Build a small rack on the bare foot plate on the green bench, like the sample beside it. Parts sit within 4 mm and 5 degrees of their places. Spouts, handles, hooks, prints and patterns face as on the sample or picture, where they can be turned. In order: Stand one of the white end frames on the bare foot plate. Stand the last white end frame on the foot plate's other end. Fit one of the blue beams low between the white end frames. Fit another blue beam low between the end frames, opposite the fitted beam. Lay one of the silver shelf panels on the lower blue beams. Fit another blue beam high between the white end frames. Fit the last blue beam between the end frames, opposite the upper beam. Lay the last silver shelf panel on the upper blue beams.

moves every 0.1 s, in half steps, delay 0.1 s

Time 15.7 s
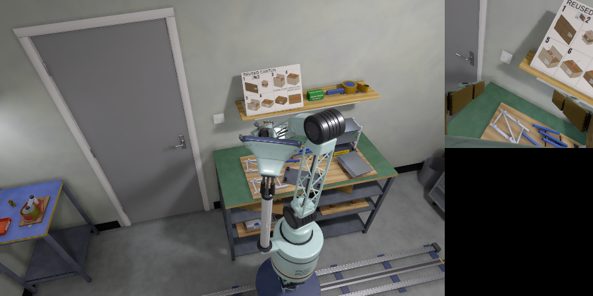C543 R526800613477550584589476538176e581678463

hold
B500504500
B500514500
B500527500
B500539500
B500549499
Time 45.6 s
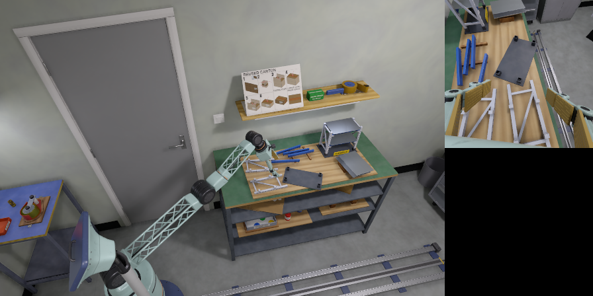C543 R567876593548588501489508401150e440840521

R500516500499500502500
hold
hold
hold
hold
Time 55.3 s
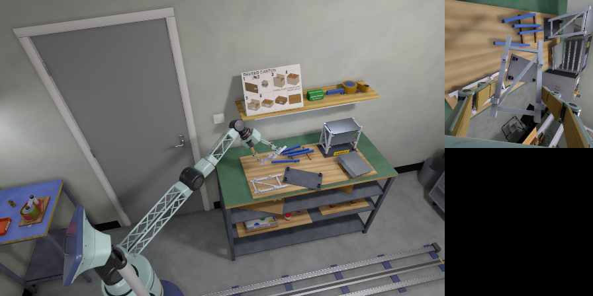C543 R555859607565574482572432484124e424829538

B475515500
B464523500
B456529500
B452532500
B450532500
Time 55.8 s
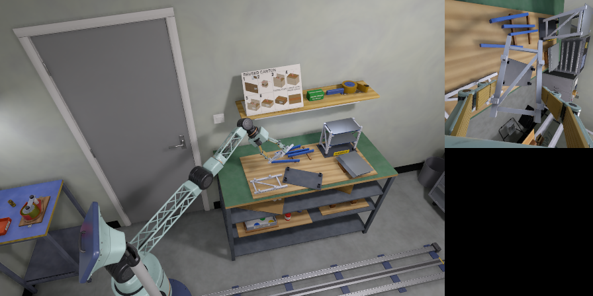C543 R572859610565573482572432484124e441830541

B452531499
B458528500
B465522500
B476515500
B488508500
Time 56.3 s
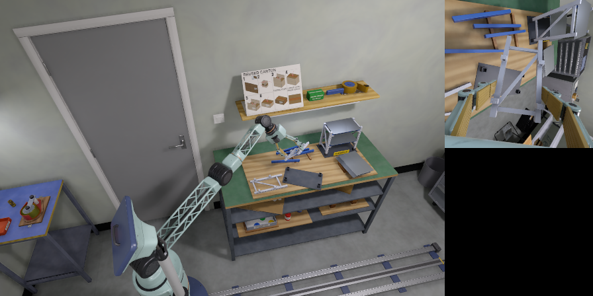C543 R602859614564574482572433484124e470828545

hold
hold
hold
hold
hold
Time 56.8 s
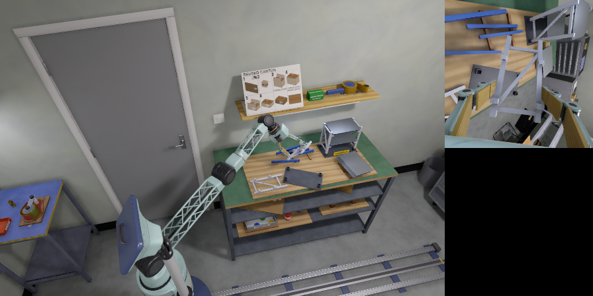C543 R605859614565574482572432484124e474829546

hold
hold
R507498494494496498500
R513498488488490498500
R522496482482484497500
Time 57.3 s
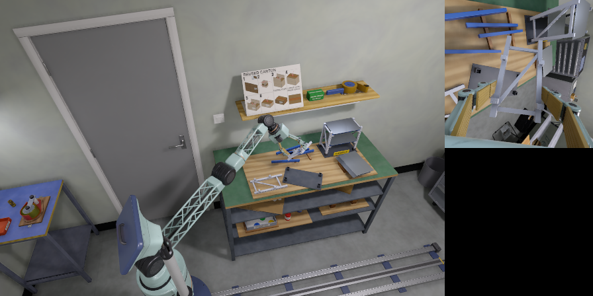C543 R605859614565573481572432486124e474830546

R526492478475482497500
R526490476471480498500
R527492478471478498500
R530490477473478498500
R532492478473480498500
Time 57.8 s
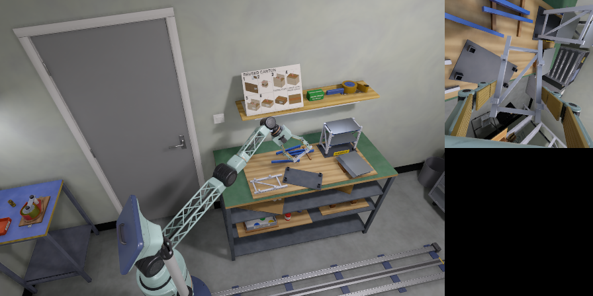C543 R612858607569568476572433517124e476832544

R533492476471480498500
R532492482473478498500
R532490478473480498500
R533488480472480500500e508488490
R535490481470480500500e506484489
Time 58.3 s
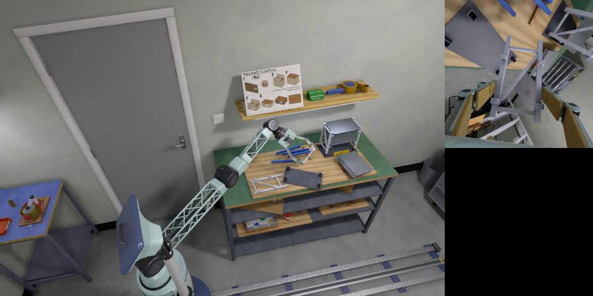C543 R620857601573562472567443548124e478833542

R532486482472480500500e510500491
R533488485472480500500e512508492
R536488484473480498500e511506493
R538492484472480500500e509486486
R537496482470480500500e507464486
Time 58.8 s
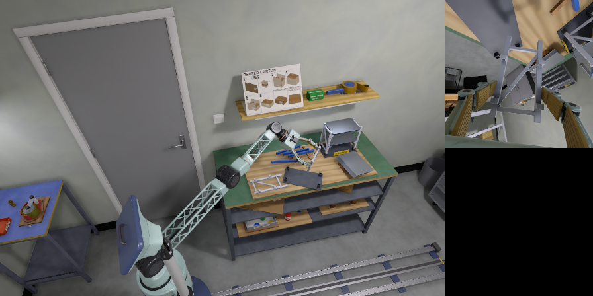C543 R629855595578555469555462574124e481831539

R537496482470480500500e509472486
R538504484471480502500e513492488
R538504484473482503500e516500487
R533504485474482501500
R526508488480486501500
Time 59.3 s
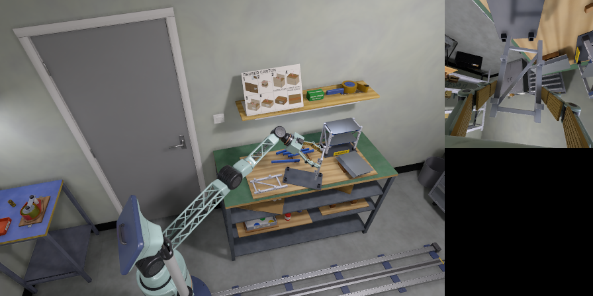C543 R640855589582547469541488590124e484828536

R517506494487492500500
R508498496494496500500
hold
hold
R499498502
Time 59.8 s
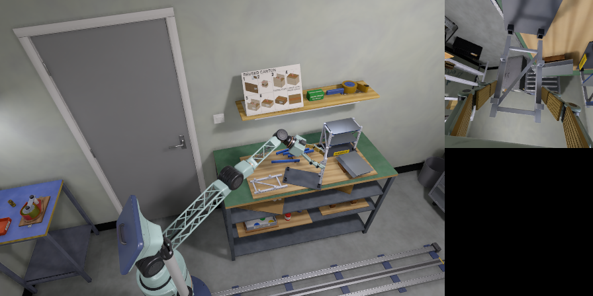C543 R644857587584544470534499594124e485827534

hold
hold
R497504501
R497512501497500501500
R497512501
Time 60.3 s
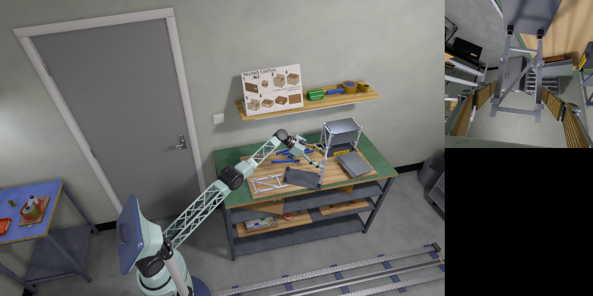C543 R644857587584545470534499594124e485828534

R500510500
hold
hold
hold
hold
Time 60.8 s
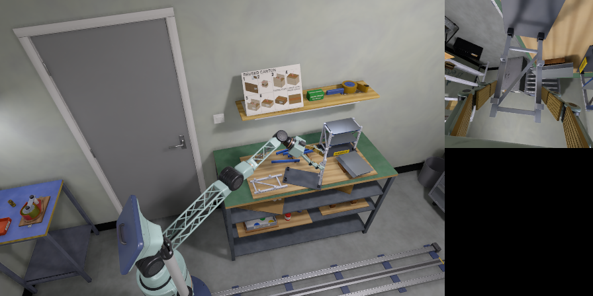C543 R644860587584545469534501594124e485829534

R500498500500500500500
hold
R499498502
R499500504
R499502504
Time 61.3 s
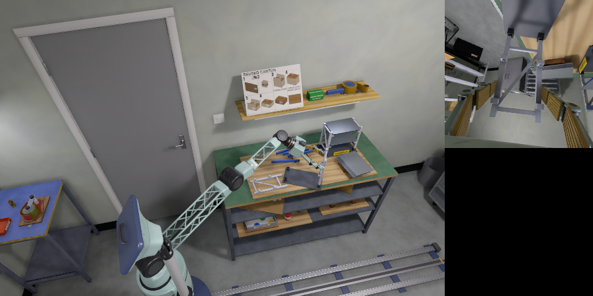C543 R644860587584545469534500594124e485830534

hold
hold
hold
hold
hold
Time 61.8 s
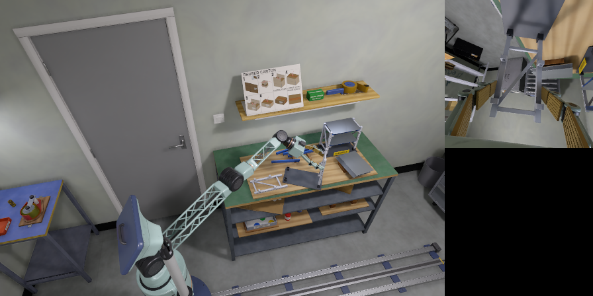C543 R643861588584545469534500594124e485832535

hold
R500498500
R500500500
R500502500e496498499
R498504499e500500500
R498506499e500504500
R500504500e501506498
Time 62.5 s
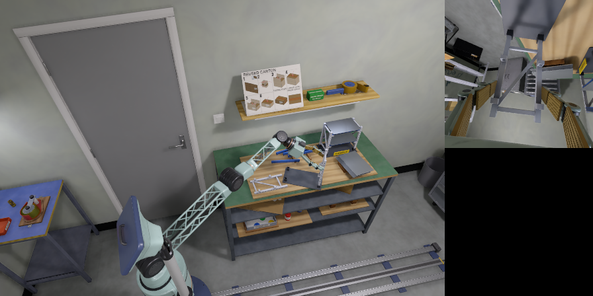C543 R643862588584545469534500594124e485832535

R500506500e500508500
R499506502e499508497
R499508502e498510499
R498506499e500508500
R500506500e498508499
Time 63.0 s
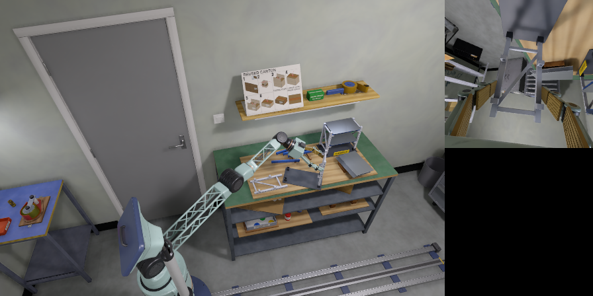C543 R643864588584545469534500594124e485834535

R500506500e500508500
R500506500e501506498
R500506500e498506499
R497504501e500506500
R497502501e500506500
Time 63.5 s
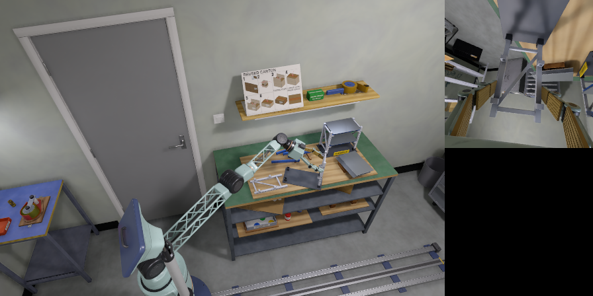C543 R644867588584545469534500594124e485836535

hold
R500502500
hold
hold
hold
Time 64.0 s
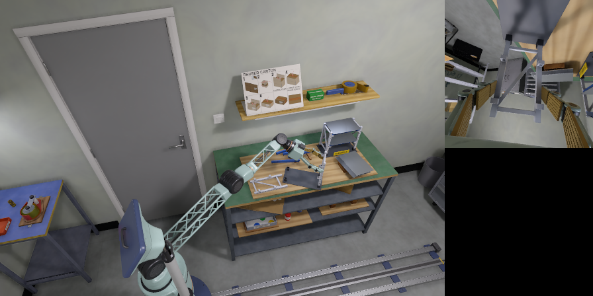C543 R643867588584545469534500594124e485837535

R500502500500500500526
hold
hold
hold
hold
hold
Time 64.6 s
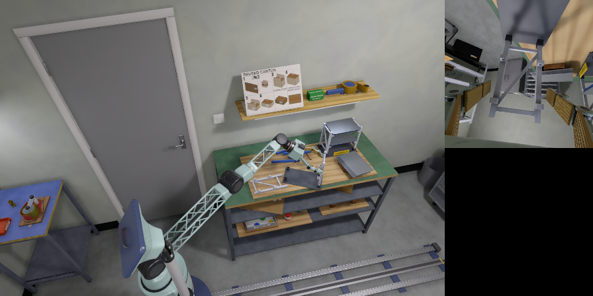C543 R643867588584545469534500594150e485837535

R494500500501500503500
R482500504505500510500
R466496504507500520500
R454500504508500529500
R444494496511500532500
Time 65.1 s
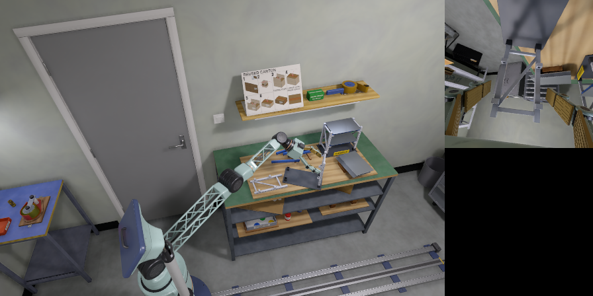C543 R640868589580552471534500594150e484833534

R437496491513500535500
R434490484514500537500
R434502482514500542500
R431520474512502543500
R428518475512500543500
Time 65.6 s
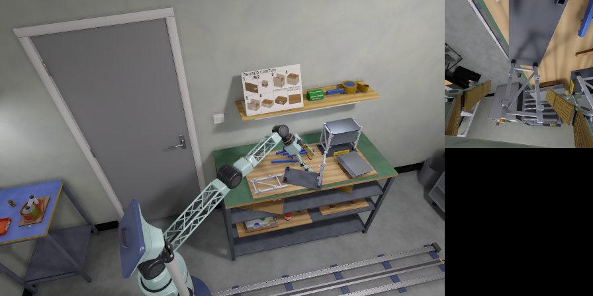C543 R623864587560577479534499594150e484817528

R431502478513500539500
R427492473515500540500
R424506474514500542500
R426518468512500543500
R420524468509500544500
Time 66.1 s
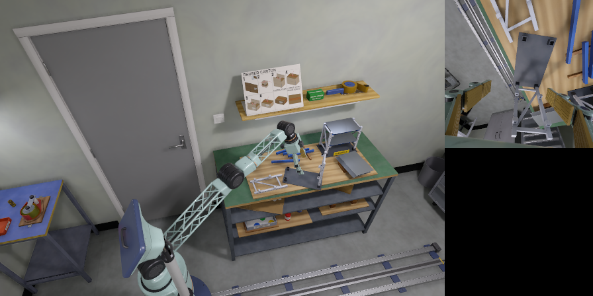C543 R608862583537592490534496594150e486808520

R431522474511500540500
R440504478511500534500
R448502478507500528500
R471508491506500519500
hold
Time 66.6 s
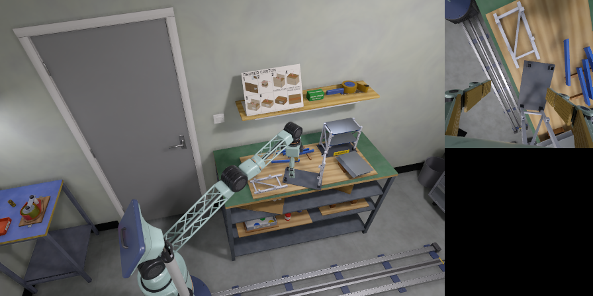C543 R592864579508600500534498594150e491807513

hold
hold
hold
hold
hold
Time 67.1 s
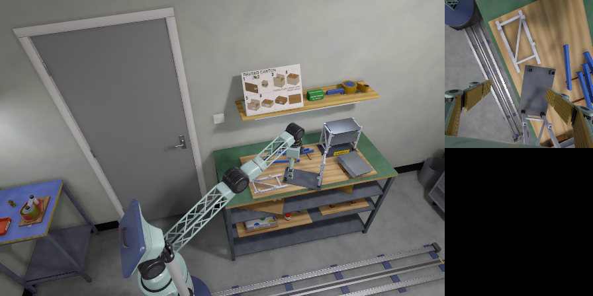C543 R591864578505600501534498594150e492808513

R498504499
R496504499
R498500499
hold
hold
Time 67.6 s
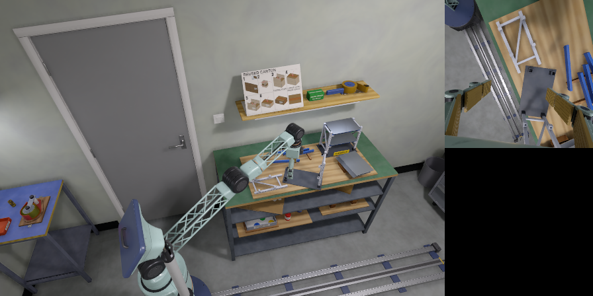C543 R590864578504600501534498594150e492807512

R500498500
R500486500e503496503
R500468500e505490504
R500454500e512500509
R498458499e510490508
R500468500e505482504
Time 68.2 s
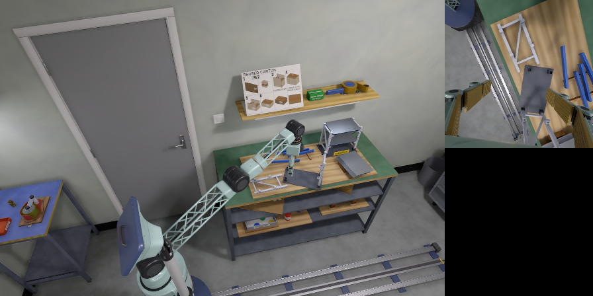C543 R591857578505600501534497594150e493806513

R499470497e502470501
R500470500e502470501
R498468499e502468501
R500470500e500464500
R500470500e500466500
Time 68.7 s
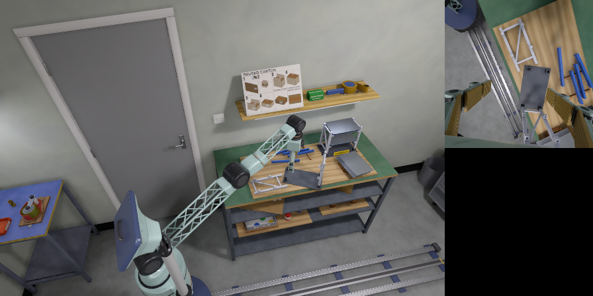C543 R590848577504600501534498594150e493799513

R500472500e498456499
R500482500e491440495
R500494500500500500500e494460498
hold
hold
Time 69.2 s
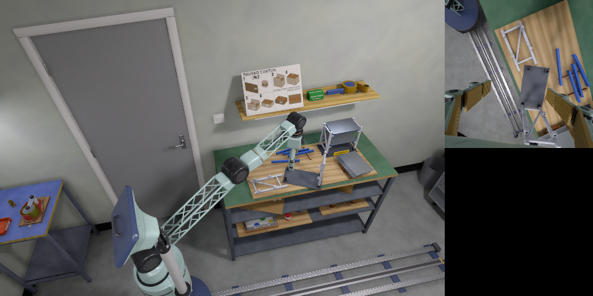C543 R590843577504600500534498594150e492788513

hold
hold
B497502500
B489507500
B477515500
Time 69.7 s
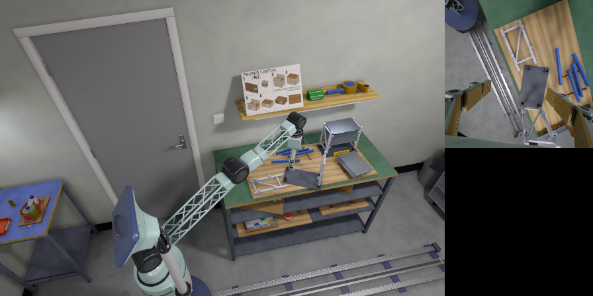C543 R591843578504600500534498594150e492787513

B466522500
B457528500
B452532500
B449533499
B449532499
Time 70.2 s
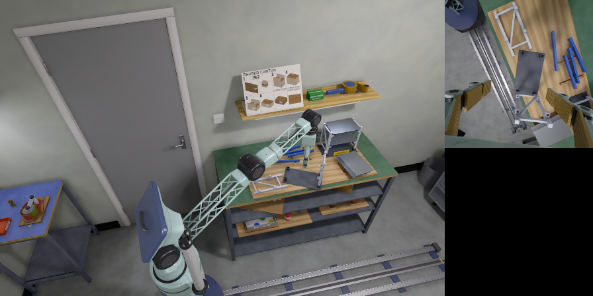C543 R617843581505600500535498594150e514787516

B452531500
B458528500
B466522500
B476515500
B487508500
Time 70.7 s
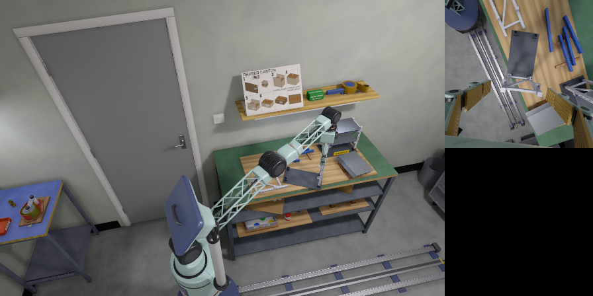C543 R644844585504600500535498594150e544788520

hold
hold
hold
hold
hold
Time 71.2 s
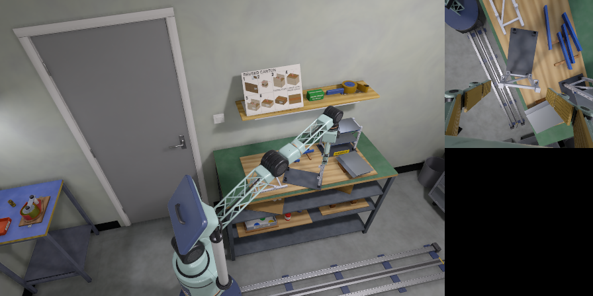C543 R646843586504600500535498594150e548788521

hold
R504522501499500502500
R505544504497500501500
R505556504499500504500
R498540499500500504500
R504526500
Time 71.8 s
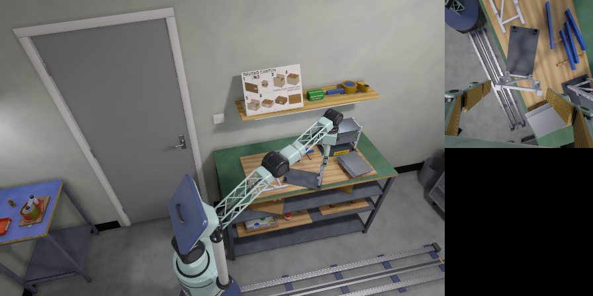C543 R646850586503600499535500594150e549792522

hold
hold
R502500501500500500460
R500502500500500500460
R500502500500500500460
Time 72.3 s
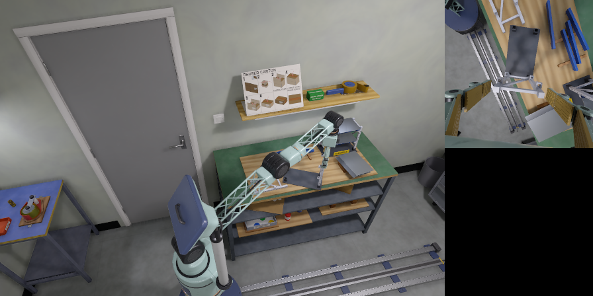C543 R647854586501600500535500594150e550793522

R500498500500500500460
R502502501500500500460
R500502500500500500490
R500502500500500500490
R499502502500500500490
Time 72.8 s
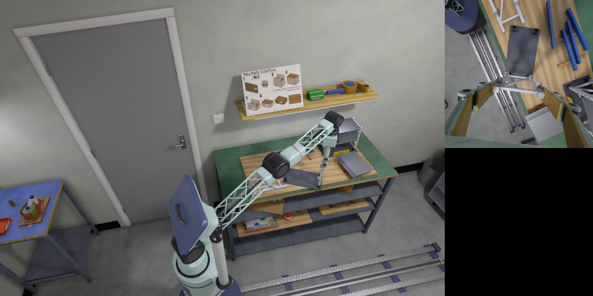C543 R647854586502600500535500594124e550793522

hold
hold
hold
hold
hold
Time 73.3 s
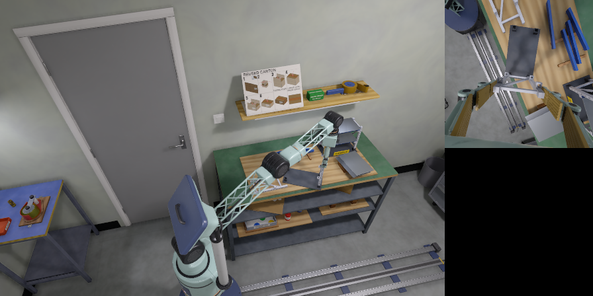C543 R647854586502600500535500594124e549792522

R502498501e507512503
R502484501e506500502
R500466500e507490505
R498450499e509494505
R500460500500500500500e505488504
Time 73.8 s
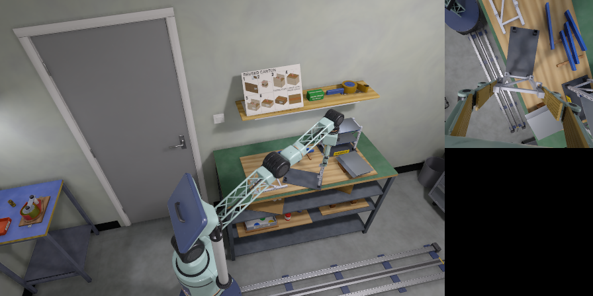C543 R647847586502600500535500594124e551792522

R500464500e505478504
R498468499e495438496
hold
hold
hold
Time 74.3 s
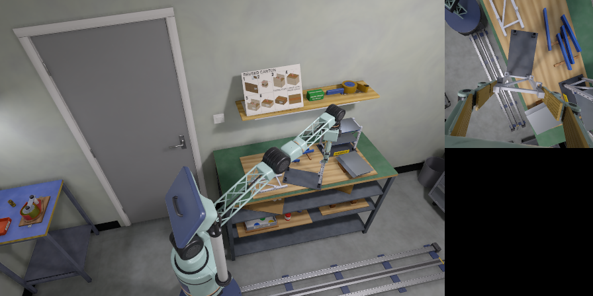C543 R647842586501600500535500594124e550783522

hold
hold
R497496501500508500500
R494494504500518500500
R493492508500526500500
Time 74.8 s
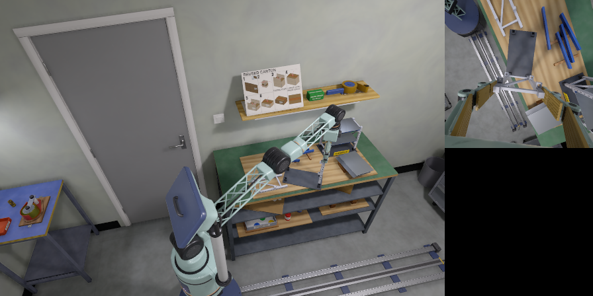C543 R647842587501600500539500592123e550783522

R492492510500532500500
R490496509500536500500
R488494508502536501500
R490490509503536499500
R492494510502536501500
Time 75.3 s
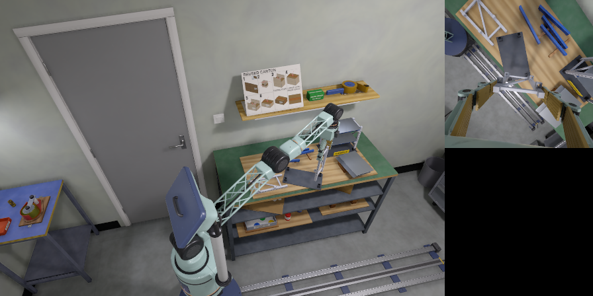C543 R645841589501600500566499575123e549783524

R489494511500536500500
R492494510500536500500
R490494509500536500500
R492496510502536501500
R489498511502536501500
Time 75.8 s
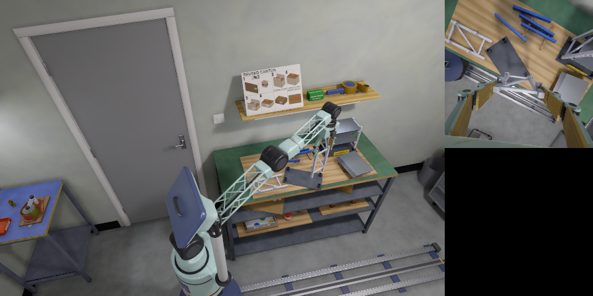C543 R642841592501600500589499546123e548782525

R490494509500536500500
R491496512500536500500
R489500511499536502500
R488498508502536501500
R492500510502536501500
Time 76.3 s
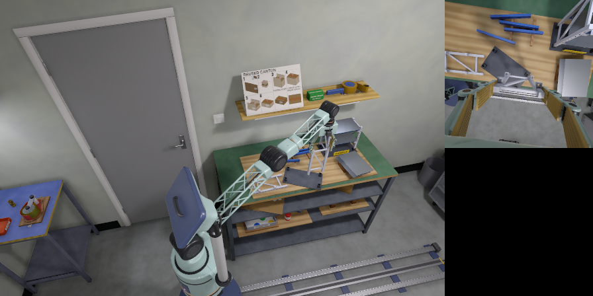C543 R640841596501600500599499512123e547785528

R490494509500536500500
R493498514500536500500
R488502508499536502500
R489494507502536501500
R494500511502536501500
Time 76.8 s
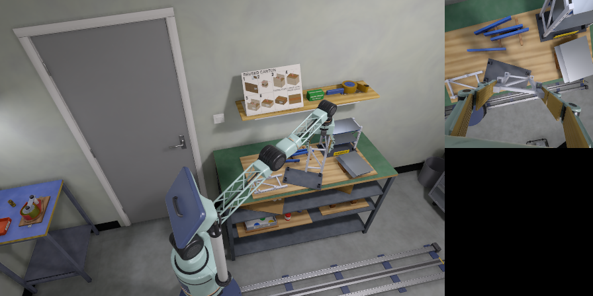C543 R638841598501600500597499476123e546785529

R488496508500536500500
R493496512500536500500
R489498511500536500500
R490500509500536500500
R488494508502536501500
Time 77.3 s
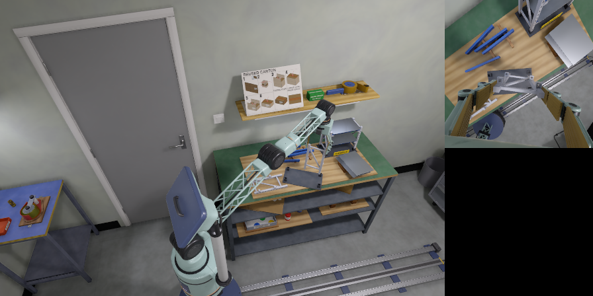C543 R635842601500600499582500443123e544783530

R493498512502536501500
R489496511500536500500
R491496512500536500500
R490496509500534500500
R492500510500536500500
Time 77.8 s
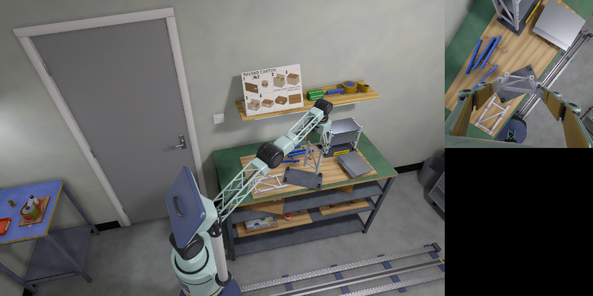C543 R633842604500600500557500418123e543782532

R489496511502536501500
R491498512502536501500
R491496507500536500500
R492496510500536500500
R491498512499536502500
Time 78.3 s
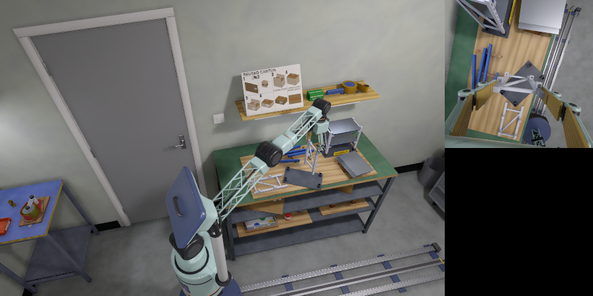C543 R631842607500600500525500403123e541781533

R491498512502536501500
R491504512500536500500
R486492508500536500500
R493498514500536500500
R491500507499534502500
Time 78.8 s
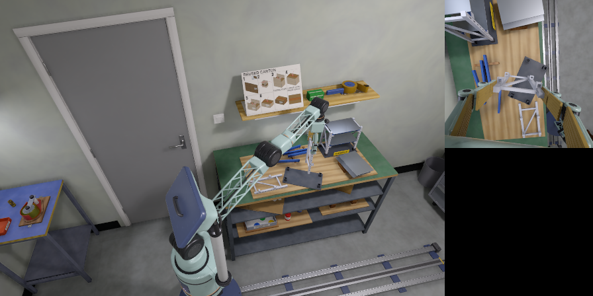C543 R628842611500600501489501401124e540782535

R493498508502532501500
R495500507502524501500
R495492502500516500500
hold
hold
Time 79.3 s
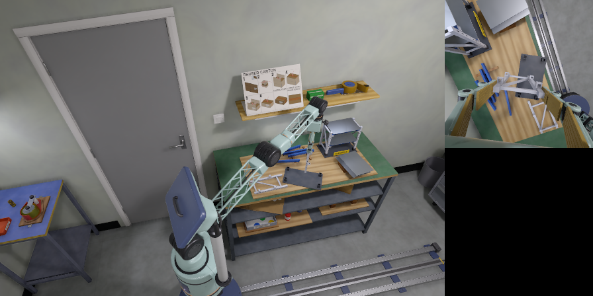C543 R627842613499600501466501406123e540785537

R497498497500500500500
R500496500
hold
hold
B501499500
